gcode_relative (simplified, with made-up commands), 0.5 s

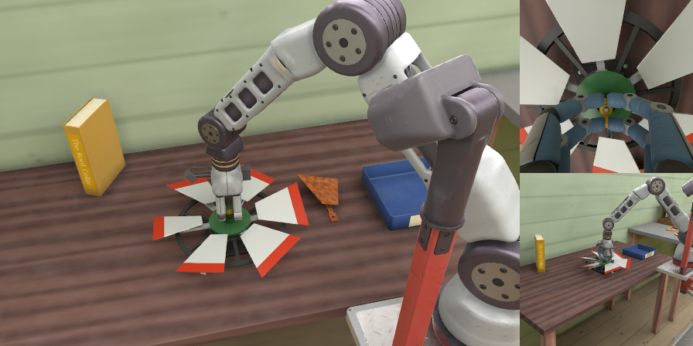R 702 398 82, 2 1 -100, 99 -11 1, 0, tips 19 -8 130, 18 7 130, -18 8 130, -18 -7 131. Base. Camera -147 470 884, 77 -13 -63, -20 -98 -4

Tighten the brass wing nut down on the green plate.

G91 G1 X0.0 Y0.0 Z11.6 A0.0 B0.0 C0.0 S7.2
M100 (thumb) 0.0 -8.1 1.8
M100 (index) 0.0 11.4 3.0
M100 (middle) 0.0 10.7 3.1
M100 (ring) 0.0 -11.4 2.8
